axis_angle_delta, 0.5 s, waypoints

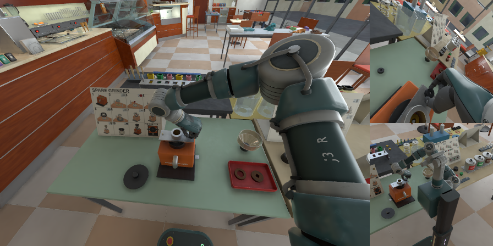R 482 13 200, 1 -1 -100, 17 -99 1, 10, tips 15 30 124, 15 64 125, 6 45 63, -10 43 56, -22 41 51. Base. Head 6 46. Camera 133 7 637, 69 7 -72, 10 -99 0

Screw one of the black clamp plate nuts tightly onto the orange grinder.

position: 0.1 0.0 -0.1; rotation: 0.01 0.03 1.00 28.6; gripper: 1.5; thumb: 0.0 -0.4 0.0; index: 0.0 0.3 0.0; middle: 0.0 -0.1 0.0; ring: 0.0 0.0 0.0; little: 0.0 0.0 0.0
